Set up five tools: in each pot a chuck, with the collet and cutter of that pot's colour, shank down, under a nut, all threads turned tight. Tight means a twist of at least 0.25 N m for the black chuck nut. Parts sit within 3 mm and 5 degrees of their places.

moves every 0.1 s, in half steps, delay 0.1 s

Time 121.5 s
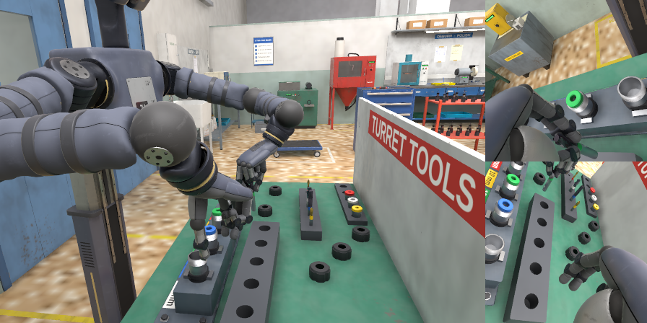C517 R484567358500600500551500586053t515513625i523581625m506581626r490541566l479539559e398523348 L499580450501600500595500533002t515464623i524448625m507445625r490457556l478458551e508531531

R473500400 L440472487500464502500
R473500404 L440474487500464500500
R475500414 L444482488500466500500
R479500426 L452490490500470502500
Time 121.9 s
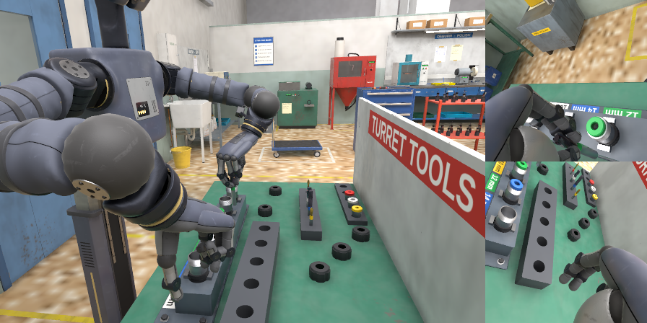C517 R478567337500600501551499586053t515513625i523581625m506581626r490541566l479539559e399523348 L486574447500600500582500557002t515464623i524448625m507445625r490457556l478458551e508529536

R486500448 L468498494500478502500
R492500468 L480504496500488500500
R496500486 L490504498498494500500
Lt501488496i499504499
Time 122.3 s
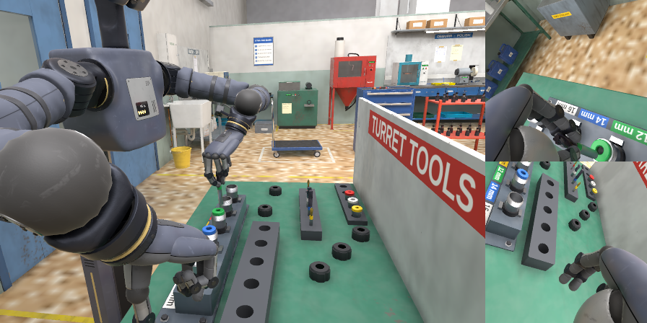C517 R475567325500600501551499586053t515513625i523581625m506581626r490541566l479540559e404524348 L478573445500600500572500570002t515464623i524449625m507445625r490457556l478458551e508529538

L500500502
hold
hold
hold
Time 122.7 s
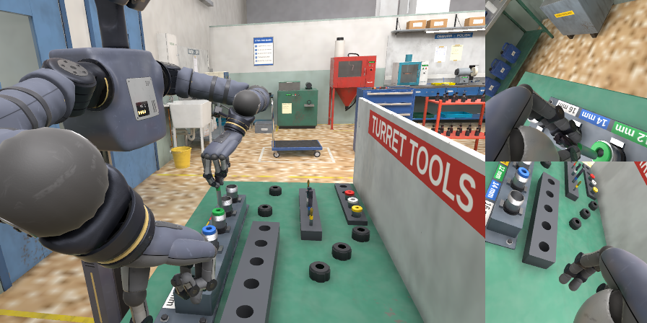C517 R474567324500600500551500586053t515513625i523581625m506581626r490541566l479540559e404524348 L478574445500600499571500570002t515464623i524448625m507445625r490457556l478458551e508529538

L494504500
R500498500 L488508502
L490510502
L498512500
L500512500
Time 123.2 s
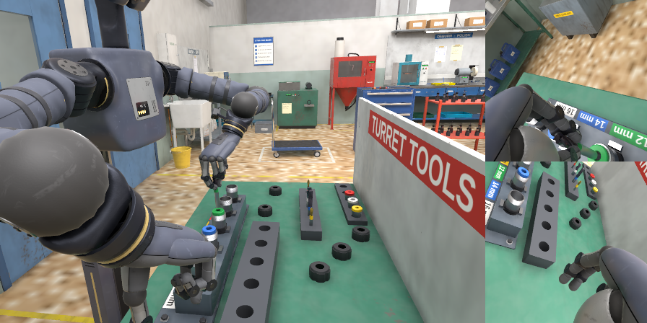C517 R474567324500600500551500586053t515513625i523581625m506581626r490541566l479540559e404524348 L476575445500600499571500570002t515464623i524448625m507445625r490457556l478458551e508530538

L500512500
L500514500
L502516502
L502520502
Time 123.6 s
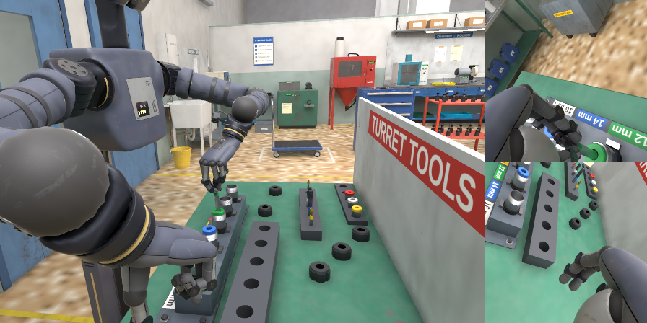C517 R475567324500600500551500586053t515513625i523581625m506581626r490541566l479540559e404524348 L476578445500600499571500570002t515464623i524448625m507445625r490457556l478458551e508532538

L502526502502500500500
L502528502e498506498
L502526500
L502520500
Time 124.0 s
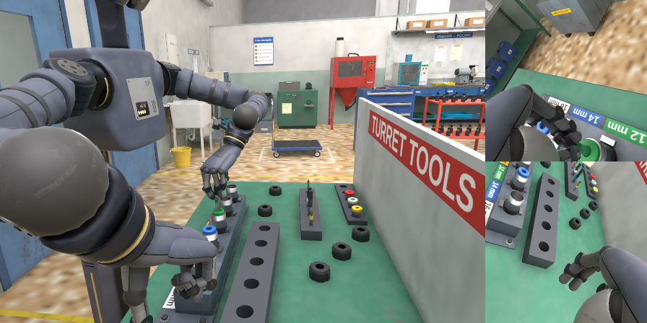C517 R475567324500600500551500586053t515513625i523581625m506581626r490541566l479540559e404524348 L476583446500600500571500570002t515464623i524448625m507445625r490457556l478458551e507534538

L500514502
L500506502t500493498i499501499m499507496
hold
Lm499507497
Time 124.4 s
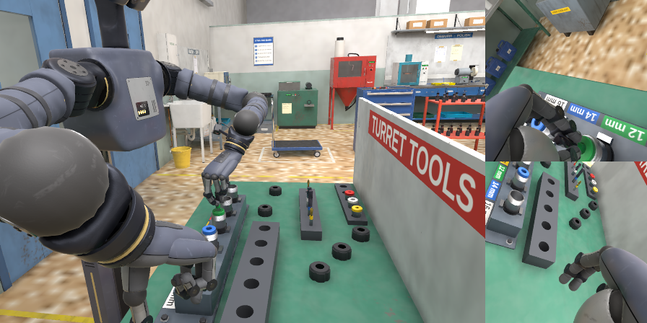C517 R475567324500600500551500586053t515513625i523581625m506581626r490541566l479540559e404524348 L477587446500600500571500570003t515464624i524448625m507445625r490457556l478458551e507535538

L500500500
Lt500494498m500505498
L500498500t500498500i500501500m500502499
L500496500t500501500i500499500m500499500
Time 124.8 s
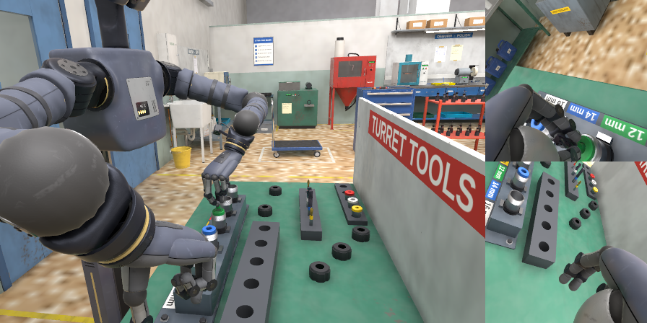C517 R475567324500600500551500586053t515513625i523581625m506581626r490541566l479539559e404524348 L477587446500600500571500570003t515464624i524448625m506445625r490457556l478458551e506535538

Lt500502500i500498500m500498500
L500496500t500503500i500496500m500496500
L500494502t500504500i500496500m500496500
L500490502t500512500i500484500m500487500r500500503l501502502
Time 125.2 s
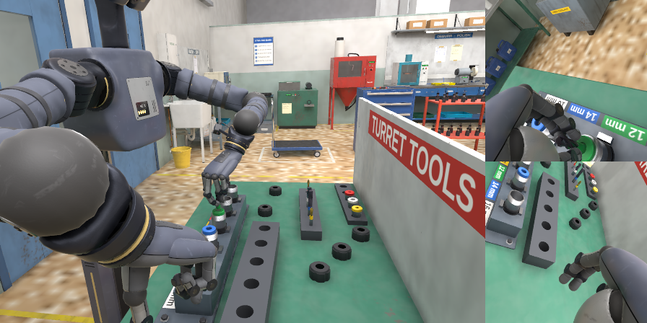C517 R475567324500600500551500586053t515513625i523581625m506581626r490541566l479540559e404524348 L477586445500600500571500570008t515467624i524445625m506443625r490457556l478458551e507535538

L506476504500498500500t500519500i500479500m500480500r500501504l500502505
L514460510500494500500t500515500i500481500m500482500r500502507l500501504
L530452520500490500500i500488500r500501504l500501503
L546454530500484500500r500499504l500500502
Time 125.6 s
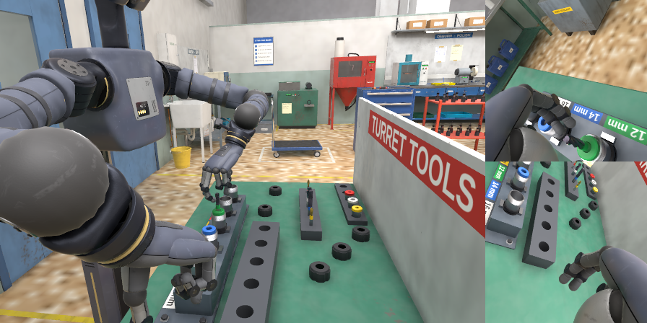C517 R475567324500600500551500586053t515513625i523581625m506581626r490541566l479540559e404524348 L478581446500600500570500572044t515483624i524425625m506424625r490459560l478460555e507532540

L564474541500476500500r500500502
L578498549498472500500r500500502l501500502e495486570
L586514555494470492500e487494578
L588520557492468484500r500501501l500500502e481498582
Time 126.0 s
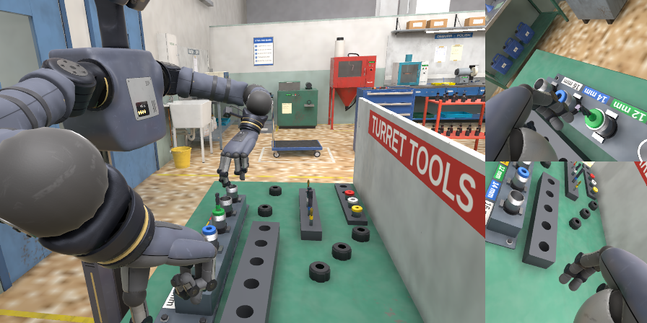C517 R474567324500600500551500586053t515513625i523581625m506581626r490541566l479540559e404524348 L491575454500600500557500582051t515486624i524420625m506421625r490459564l478460557e507528552

L586522557490466480500r500501501l500500502
L584520557492468478500r500501501
L584520557492468478500
L586520555494468480500
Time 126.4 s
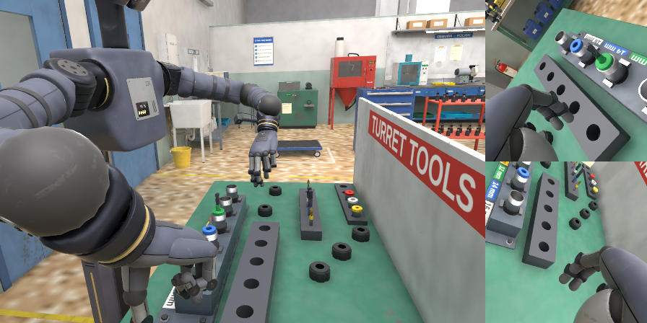C517 R475567324500600500551500586053t515513625i523581625m506581626r490541566l479540559e404524348 L511580467514599495536500593051t515486624i524420625m506421625r490460565l479461559e502528568

L586520555496468486500
L588520553500468492500
L590522553500468498500
L590520553500468500500e492496514
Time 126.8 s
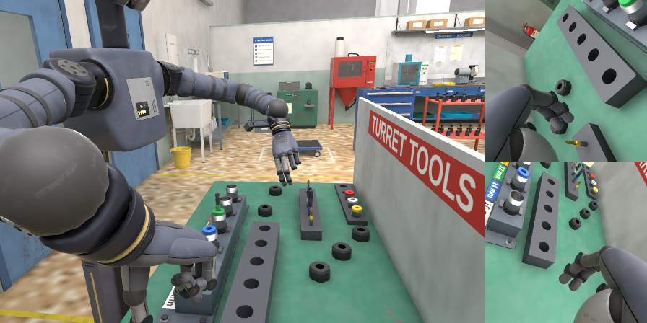C517 R474567324500600500551500586053t515513625i523581625m506581626r490541566l479540559e404524348 L530584478526597497513500599051t515486624i524420625m506421625r490460566l479461560e498529578

L588522555500468500500e496496508
L588526553500468500500e498502502
L586532553500468498500
L586536551500468498500
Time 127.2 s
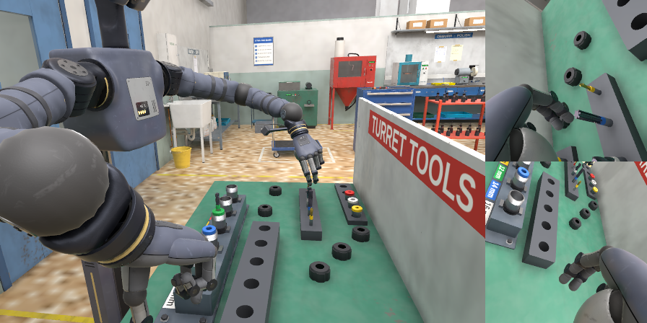C517 R474567324500600500551500586053t515513625i523581625m506581626r490541566l479540559e404524348 L549589490525597503489500599051t515486624i524420625m506421625r490460566l479461560e496529580

L584540551500470500500
L584538551502470500500
L584538551502470498500
L584538549500470498500
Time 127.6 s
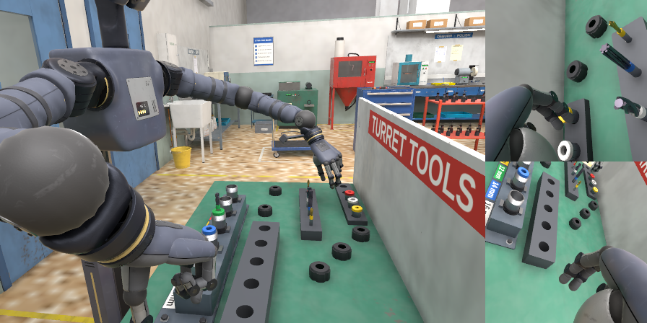C517 R475567324500600500551500586053t515513625i523581625m506581626r490541566l479540559e404524348 L568597502523597509466500594051t515486624i524420625m506421625r490460566l479461560e497532577

L576536545500472498500
L566530539500476498500
L548522528500482498500
L528512518500488500500
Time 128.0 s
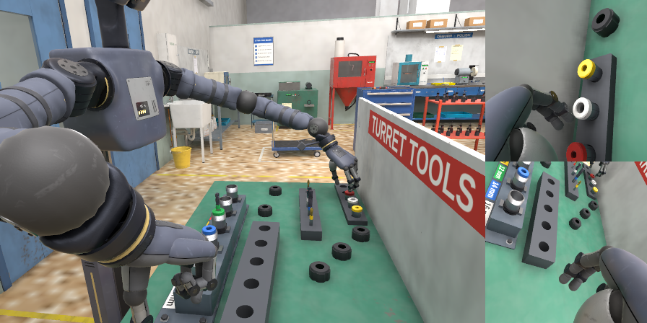C517 R475567324500600500551500586053t515513625i523581625m506581626r490541566l479540559e404524348 L584605512522597513448500585051t515486624i524420625m506421625r490460566l479461560e500536569

L512504508
L504500502
hold
hold
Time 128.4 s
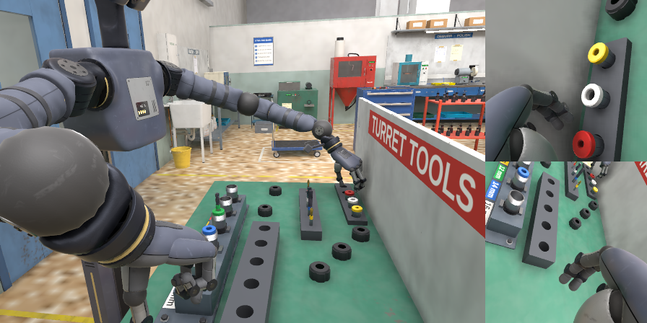C517 R474567324500600500551500586053t515513625i523581625m506581626r490541566l479540559e404524348 L588607514521597514443500582051t515486624i524420625m506421625r490460566l479461560e501537566

hold
hold
hold
L502498500
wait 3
R504502512t500505500i500495500m500494500
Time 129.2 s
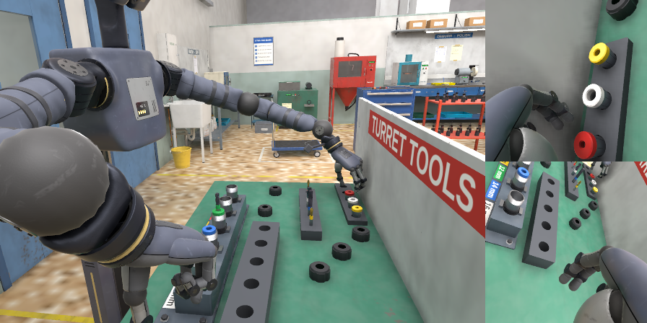C517 R475567324500600500551500586053t515513625i523581625m506581626r490541566l479540559e404524348 L589607514521597514443500582051t515486624i524420625m506421625r490460566l479461560e501537566

R512504528
R522506550t500505500i500495500m500494500e484498500
R533510570t500505500i500495500m500496500e488496498
R541512588500502500500t500500499i500499500m500499500e492504500
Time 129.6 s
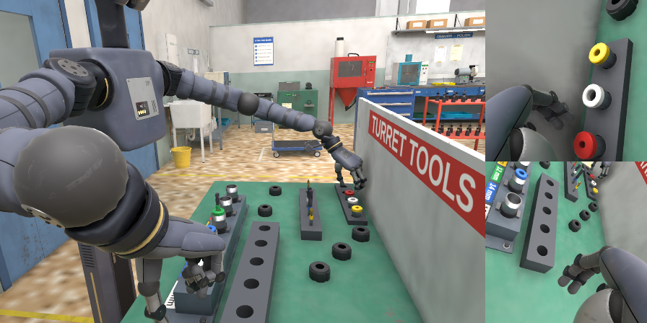C517 R477568330500600500551500586043t515517625i523576625m506575626r490541566l479540559e402524348 L589607514521597514443500582051t515486624i524420625m506421625r490460566l479461560e501537566

R545514598t500507499i500496500m500496499r500500499
R547514602t500502500i500499500m500499500r500499500
R547514602t500506500i500497500m500496499r500500499
R547514600500502500500t500499500i501500500m500501500r500500501
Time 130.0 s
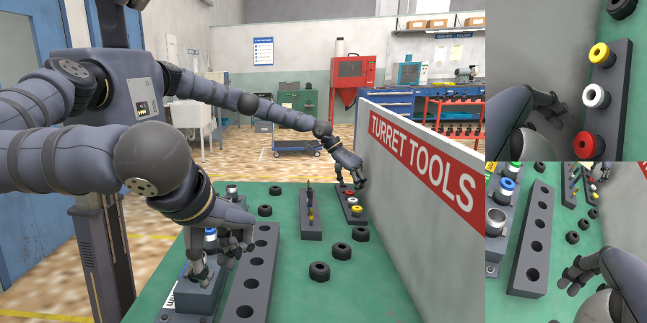C517 R487571350500600500552501586035t515522624i523572625m506571625r490540566l479539559e402526349 L589607514521597514443500582051t515486624i524420625m506421625r490460566l479461560e501537566

R547514600
R547514602502502498500i500501500
R547514602502502498500e540520512
R547514600
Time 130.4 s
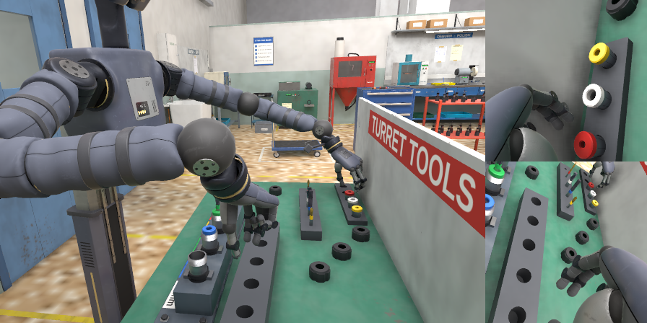C517 R497574372500600500553500585036t515522624i524572625m506572625r490540567l479540559e409531351 L589607514521597514443500582051t515486624i524420625m506421625r490460566l479461560e501537566

R547514600500502500500r500500499
R547514600
R545514600500502498500
R545514602500502498500
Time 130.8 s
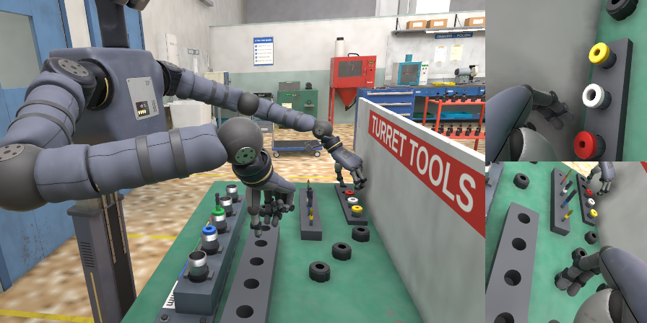C517 R507577394499600500554500584036t515521624i524572625m506572625r490540566l479539559e421536355 L589607514521597514443500582051t515486624i524420625m506421625r490460566l479461560e501537566

R547514602 L498500500
R547514600500502500500e566518539
R547516600e566514543
R547514600500502498500
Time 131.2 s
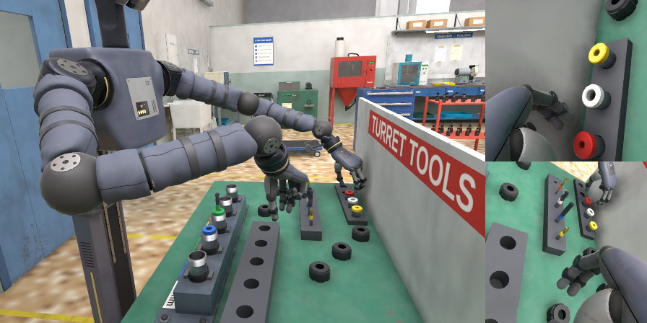C517 R517581415499600500555500584036t515521624i524572625m506572625r490540566l479539559e435542363 L588607514521597514443500582051t515486624i524420625m506421625r490460566l479461560e501537566

R545514602500502498500
R545514602
R545514600500502500500
R547514600
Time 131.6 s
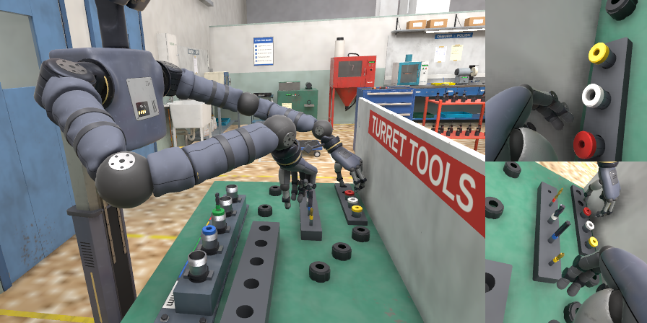C517 R527584437500600500556500583036t515521624i524572625m506572625r490540566l479539559e449545375 L589607514521597514443500582051t515486624i524420625m506421625r490460566l479461560e501537566

R547514600500502498500
R545514602500502498500
R545514600500502498500
R543512592e545490582
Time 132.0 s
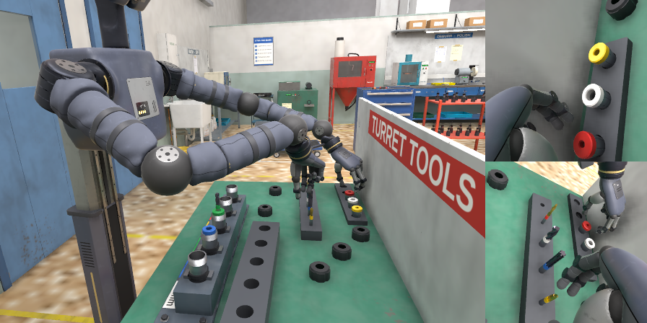C517 R537587459499600500557501582036t515521624i524572625m506572625r490540566l479539559e462546392 L589607514521597514443500582051t515486624i524420625m506421625r490460566l479461560e501537566

R537512580
R526508556500502498500
R514506534
R506502514
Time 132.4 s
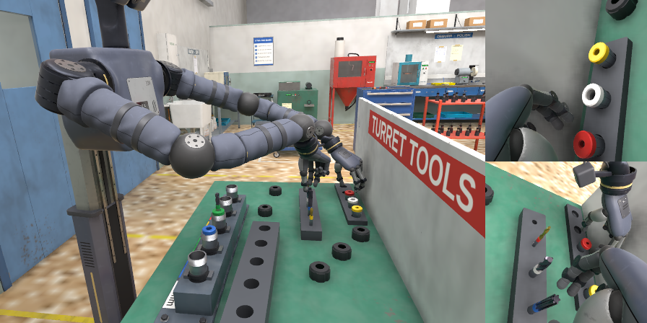C517 R545589476500600500558501582036t515521624i524572625m506572625r490540566l479539559e470545408 L589607514521597514443500582051t515486624i524420625m506421625r490460566l479461560e501537566

hold
R500500498
hold
hold
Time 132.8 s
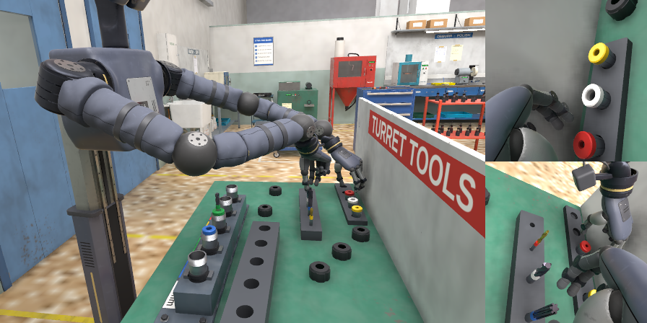C517 R546590478500600500558500582036t515521624i524572625m506572625r490540566l479539559e470544410 L588607514521597514443500582051t515486624i524420625m506421625r490460566l479461560e501537566

hold
hold
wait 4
R500514500t500504500i500495500m500495500 L502510498t500495500i500505500m500505500
R502530500 L504520498
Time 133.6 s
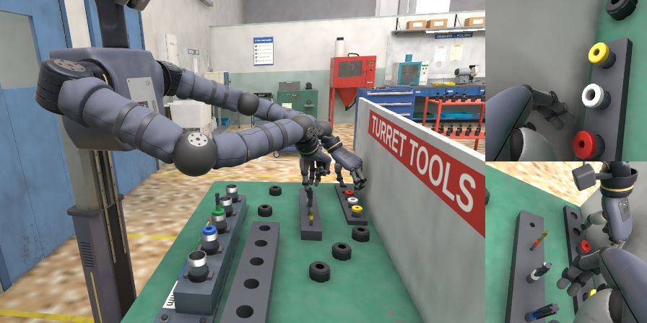C517 R546590478500600500558500582036t515521624i524572625m506572625r490540566l479539559e470545410 L589607514521597514443500582051t515486624i524420625m506421625r490460566l479461560e501537566

R502540500i500495500m500495500 L504528498t500495500i500505500m500505500
R502542500t500503500i500495500m500495500 L504528498t500496500i500505500m500505500
R500534500t500503500i500495500m500495500 L500524498t500497500i500505500m500505500e502506488
R500522500i500495500m500495500 L500514500t500497500i500505500m500505500
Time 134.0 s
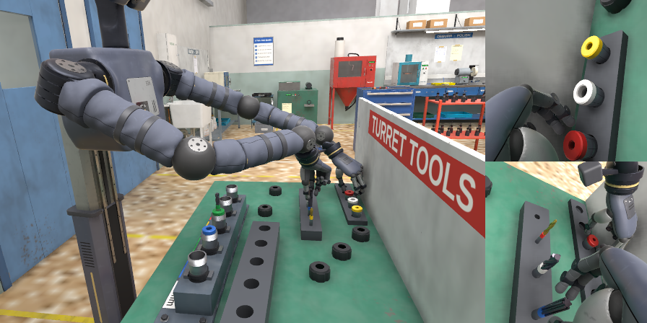C517 R546599478500600500558500582025t515526624i524566625m506565625r490540566l479539559e469547412 L589613514521597514443500582038t515480624i524427625m506428625r490460566l479461560e501540562

R500508500t500503500i500495500m500495500 L500506500t500497500i500505500m500505500
Rt500503500i500495500m500495500 Lt500496500i500505500m500505500
Rt500503500i500494500m500495500 Li500505500m500505500
Rt499504500i500494500m500495500 Lt500501500i500505500m500505500
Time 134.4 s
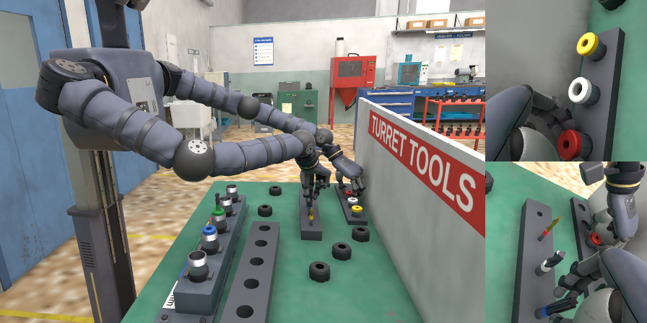C517 R547600478500600500558500582015t516529624i524559626m506559625r490540566l479539559e469549413 L589614514521597514443500582029t515477624i524433625m506434625r490460566l479461560e501540561

Rt499504500i500494500m500495500 Lt499500500i500501500m501500500
Rt500504501i500494500m500495500 Lt500492499i499503499m500502499l500500499
Rt501500500i500498499m500499499 Lt501482496i499506498m500505497r500500497l500500497
Rt501506498i499497498m500498498 L500496500t502478494i498509497m499508496l501500497
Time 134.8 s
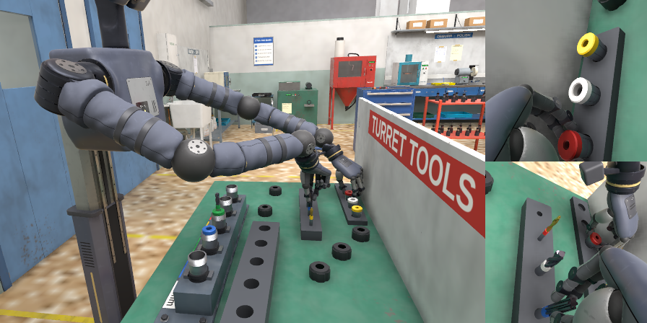C517 R547600478500600500558500582007t515531625i524554626m506554626r490540566l479539559e469549413 L589614514521597514443500582027t515477624i524435625m506435625r490460566l479461559e501540561

Rt501513495i498495497m500496497r500500497l500500498 L500486500r500500497
Rt501514496i498494498m500495498l501500497 L500472500i498511497m500510497r500500497l501499498
R498488500r500500497 L498450500l500500498
R498474500i498492497m500494497r500500497l501501498 L492434498500502500500r500500497l500500498
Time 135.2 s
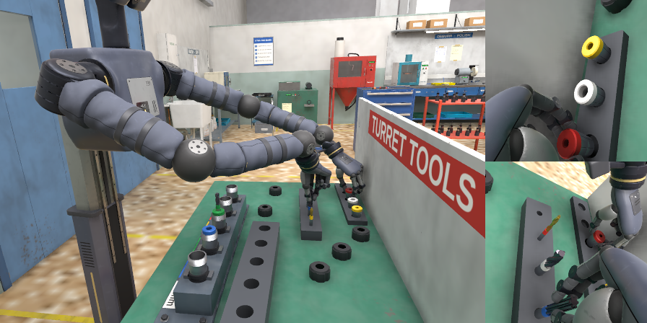C517 R547600478500600500558500582005t515534624i524554626m506554625r490540563l479540557e469549413 L589611514521597514443500582025t515474624i524435625m506435625r490460561l479460556e501539563

R500450500t501512496l500500498 L472432494500510498500r500500497l500500498
R498432498t501513496r500500497l500500498 L448444490500520500500
R486434490500498500500t502515495m499493497r500500497l500500498 L426450489500528500500r500499498l500499498
R472448480500496500500l500501498e496484456 L410452485500534500500e473472564
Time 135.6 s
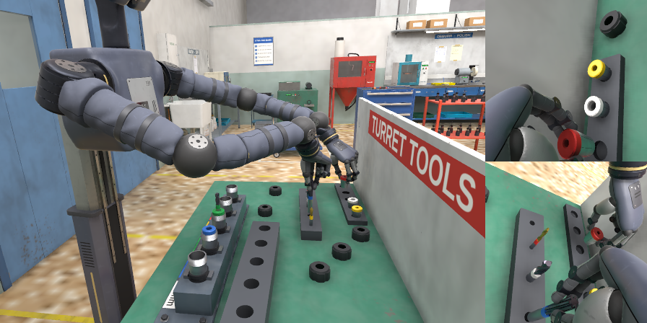C517 R546589478500600500558500582005t515533624i524553625m507554625r491540560l479540555e470545411 L582598512523597512452500588025t515475624i524435626m506436625r491460559l479460553e499533572

R452464462500494502500r500501497l500501498e481494436 L402452485500536502500e470472558
R434474447500492502500i498492497l500501498 L402452483500536502500r499499499l500499498e472476552
R421480437500490500500 L402454481500536500500e472480546
R417480435502488500500r499501499l500501499 L402460481500538500500e474484538
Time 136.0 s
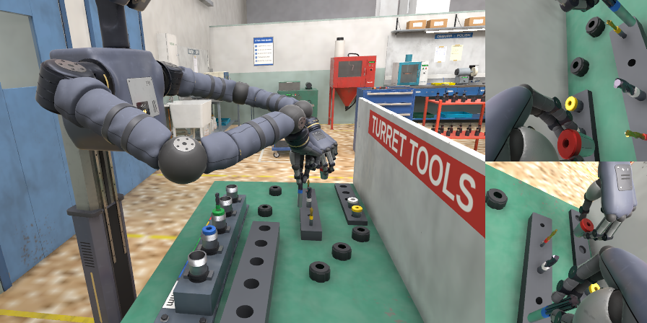C517 R535582469500600499554500584005t515534624i524554626m506554625r491541557l479541552e466544398 L562588509526596506476500597025t515475624i524435626m506436625r490459557l478459551e493528585

R415478435502488502500 L402474483500538502500r500499499e474488534
R417478437500488502500 L402486485500538502500e476494528
R417480437500488502500r500502499 L402494485500538502500e478498524
R417478435500488502500 L404494483498538502500e482494520
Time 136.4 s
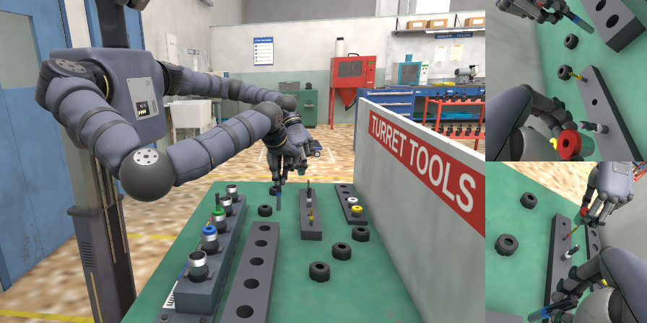C517 R517578455501600500546500589005t515534624i524554626m506554625r490542556l478542551e454545380 L541583505527596500504499600025t515475624i524435626m506436625r490458556l478458551e488525593

R417480435500488502500 L402494483500538502500
R417478435500488502500 L402492483500538500500
R417478435500488502500 L402494483500536502500
R417478435500488500500 L404494483500536502500
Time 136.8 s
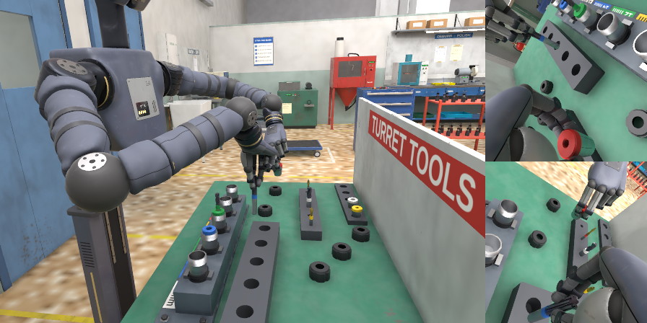C517 R500573441500600500539500592005t515534624i524554626m506554625r490543556l478542551e439543366 L520582501525596492531500595025t515475624i524435626m506436625r490458556l478458551e484524597

R417480435500488500500 L404494483500536502500
R419480437500488502500 L404492483500538500500
R426484443500490502500 L406492483500536500500
R436490449500490502500 L412496485500534502500
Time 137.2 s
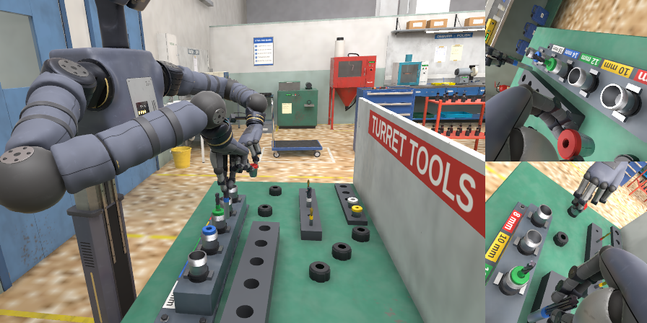C517 R482569427500600500531500595005t515534624i524554626m506554625r490543556l478542551e421537355 L499580498522596486556500583025t515475624i524435626m506436625r490458556l478458551e483525598

R454498464 L426502489500528502500e508502492
R474502478500496502500 L446510492500522500500
R490502490 L470518494500512500500
L488522498500506502500
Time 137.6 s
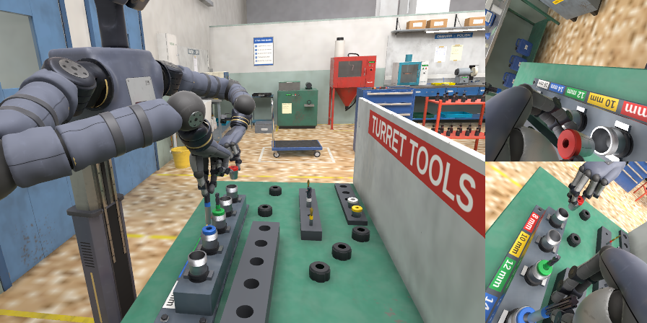C517 R474568421500600500527500596005t515534624i524554626m506554625r490543556l478542551e408531351 L485582495519596482570499571025t515475624i524435626m506436625r490458556l478458551e484526597

L498514500
hold
hold
hold
